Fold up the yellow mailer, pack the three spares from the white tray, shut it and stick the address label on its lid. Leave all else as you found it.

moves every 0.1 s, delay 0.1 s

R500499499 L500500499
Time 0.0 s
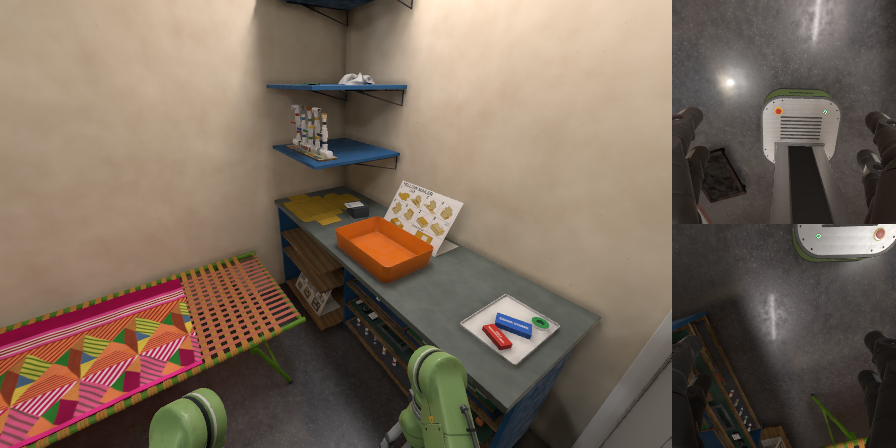C527 R544674327500600500404500471126t518426647i518574647m482574647r482426647e546637254 L453666301500600500596500529126t518574647i518426647m482426647r482574647e452626227 E484527

E511508
E536527
R500500499 L500499499 E568552
E594571
E601577
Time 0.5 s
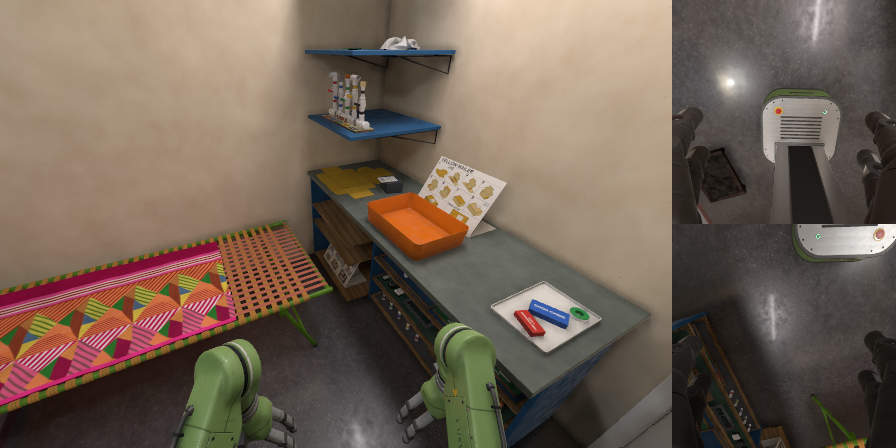C537 R566670316500600500400500493126t518426647i518574647m482574647r482426647e551633245 L471662311500600500600500507126t518574647i518426647m482426647r482574647e453622240 E496537

E586565
E554541
hold
hold
hold
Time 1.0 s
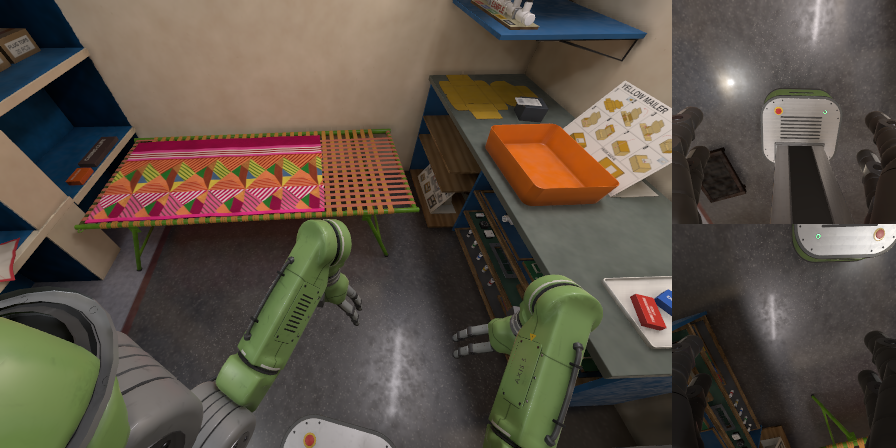C550 R589665295500600500403500523126t518426647i518574647m482574647r482426647e554628232 L497657320500600500597500477126t518574647i518426647m482426647r482574647e459617257 E514550

hold
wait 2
R508499513 L508500513
R516499527e515493526 L516500527
R519500535 L521499534
R519500535 L521499534
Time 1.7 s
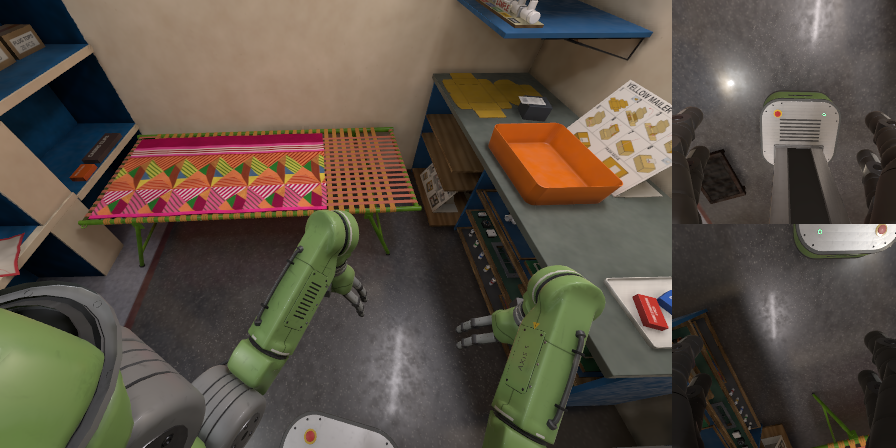C550 R594665303500600500403500523126t518426647i518574647m482574647r482426647e559627242 L502658327500600500597500477126t518574647i518426647m482426647r482574647e465617267 E514550

R519500534 L520500533
R517498530 L518498530
R510498518 L511498518
R503498505
hold
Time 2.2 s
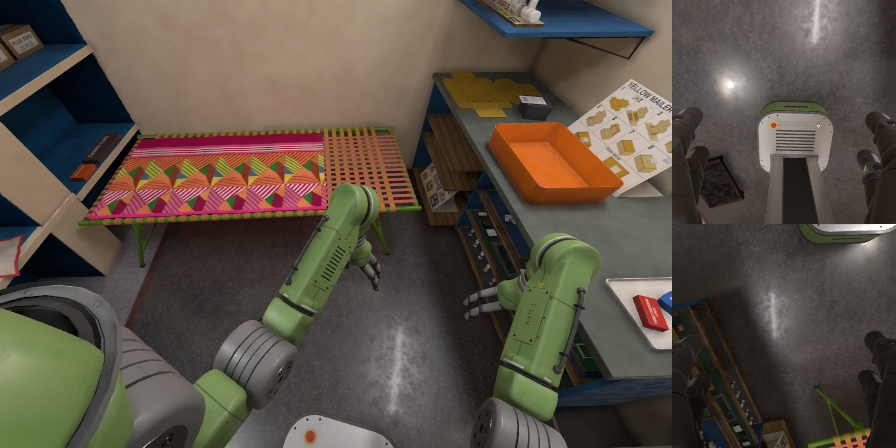C550 R601666316499600499403500523126t518426647i518574647m482574647r482426647e565626252 L510658341499600499597500477126t518574647i518426647m482426647r482574647e471616277 E514550

hold
hold
hold
hold
L497500502501499501500
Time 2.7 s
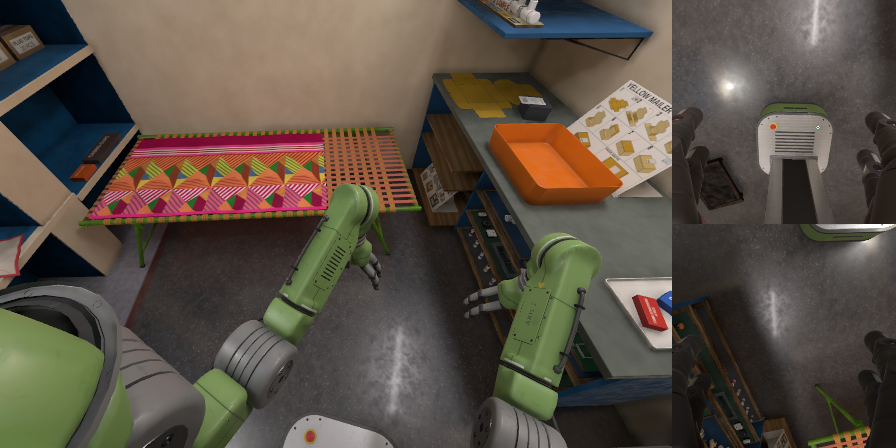C550 R601666317500600500403500523126t518426647i518574647m482574647r482426647e565626253 L510658341500600500597500477126t518574647i518426647m482426647r482574647e472616277 E514550

L493501504503497503500
L488502507504495504500
L483504511506493506500
L478504515508491508500
L473503518510489510500
